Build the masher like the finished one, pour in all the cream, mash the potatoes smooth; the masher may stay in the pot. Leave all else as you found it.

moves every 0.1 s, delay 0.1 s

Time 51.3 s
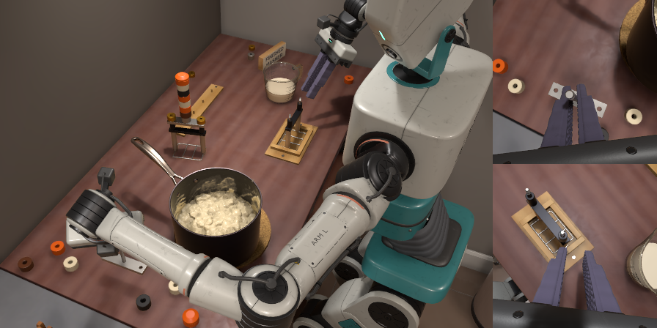C544 R543705536457589486470500595024e636646582 L436706407495590544599500512007e507657344

R484500554501514499500 L502447502500514500500
R482501554501514500500 L504447504500514500500
R481501553501514500500e494495501 L511451512500516500500
R481501553501513500500 L519459521499517500500
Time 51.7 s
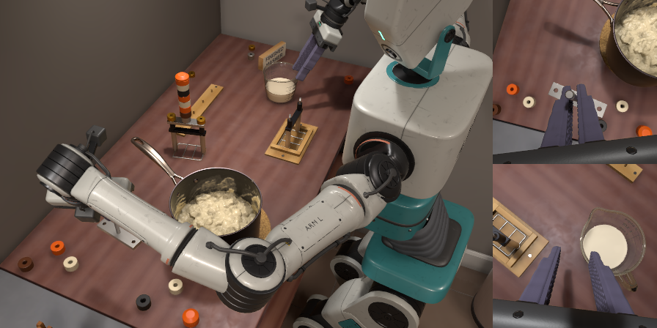C544 R536704560456590496491501600041e639649581 L437683408504590544600500491007e501649349

R481500553501513500500 L526474531499517500500e494483512
R482501553500514500500 L532487538500516500500e497489507
R481501553500514500500 L535497541501514500500e497494505
R481501553501514501500 L535502542501513499500
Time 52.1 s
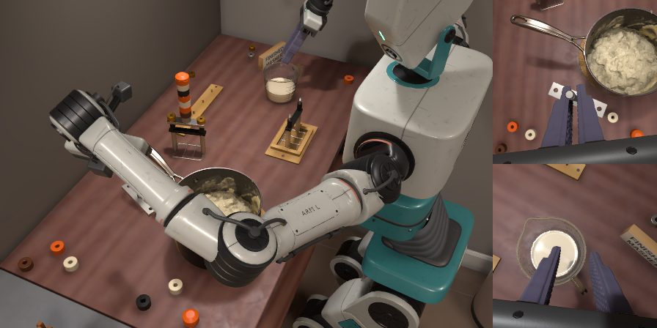C544 R528705583457590504511501599041e633646582 L450673422514590541594501466007e497642355

R481501553501513501500 L534504542501513499500
R481501554501513500500 L535505542500513499500
R481501553501514500500 L535504542500513500500
R481501553501514501500 L534504542501513500500e491489518
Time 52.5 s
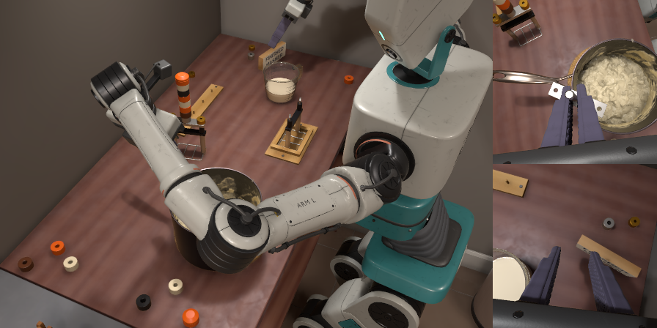C544 R520705606459590513531501595041e623644583 L465675440522590537586500448007e495639359

R481503552501514501500 L534504542501513500500e491486521
R480508551501514500500 L534504542501513499500e490486525
R480518547501515500500 L534504542501513499500
R480527542502516500500 L534504542501513500500
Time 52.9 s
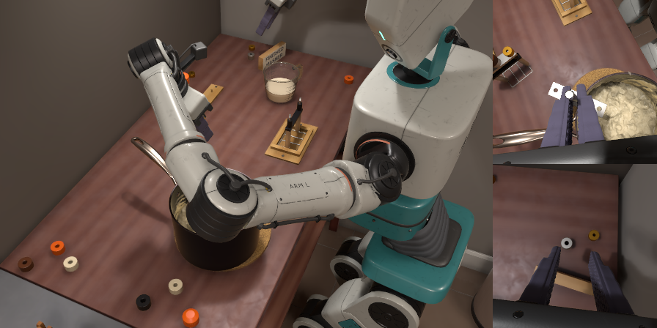C544 R513707626462590520548501588041e608644583 L478677456528590532575500434007e491634368

R481534532502515500500 L534503542501513500500
R483536523501512501500 L534503541500513500500e491487538
R487530515501509501500 L534503541500513500500e493487541
R492520508501506501500 L534503542501513499500e495490544
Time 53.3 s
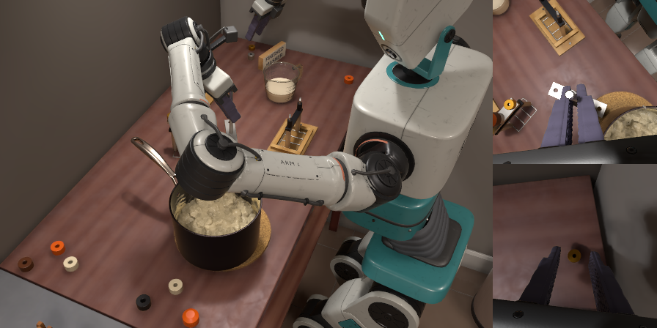C544 R505722641467590528566501575041e589652579 L495678476535590525558500419007e486629384

R496510503501503500500 L534503541501513499500
L534503541501512500500
L534503541501512500500
L533503541501513500500e506496551
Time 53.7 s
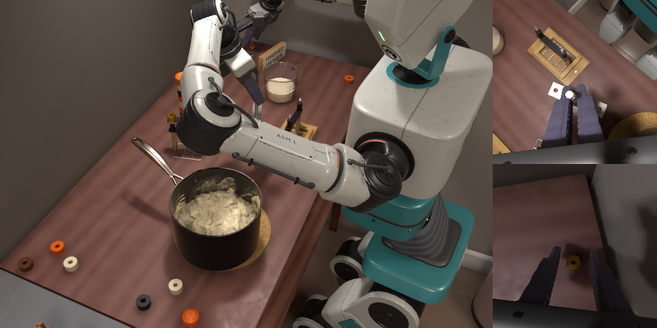C544 R504726643469590530569500572041e584656577 L510680494540590518541500409007e485625404

L533504540500513500500
L533504540500513500500
L531506537501512500500
L526508532501511500500
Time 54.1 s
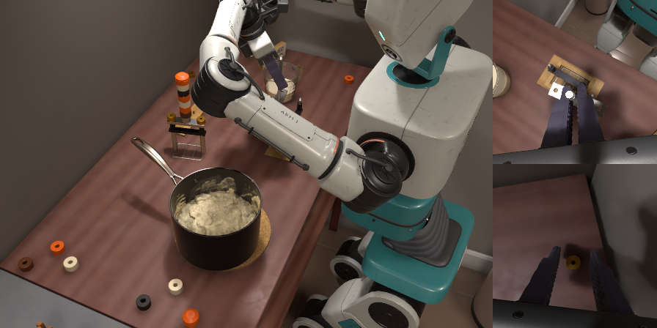C544 R504726643469590531569500572041e584656577 L525682512543590509522499402007e489625428

L516512519501509500500
L506514508501506500500
L500509501
L500503500
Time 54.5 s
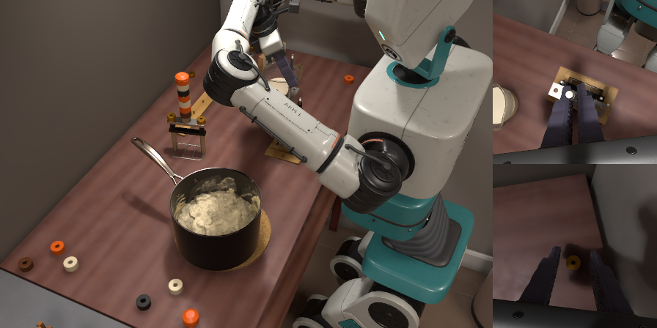C544 R504726643468590530569500572041e584656577 L531687519543590505511500401007e493629441

hold
hold
L506501497e501496498
L512503495500499500500e500495496
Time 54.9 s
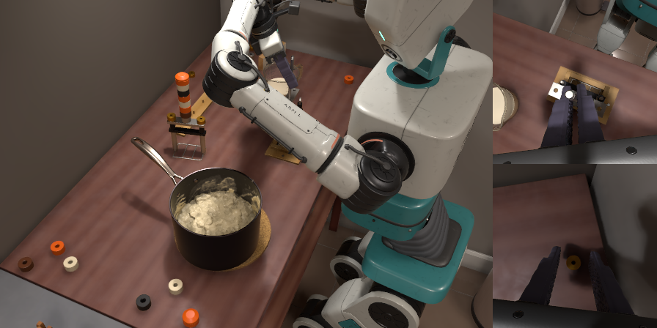C544 R504726643468590530569500572041e584656577 L531688519543590505511500401007e492629441

L511504495e499497497
R500501500 L507505497e499500498
R500507500 L503507499e499502500
R500512501 L501509499e499502500
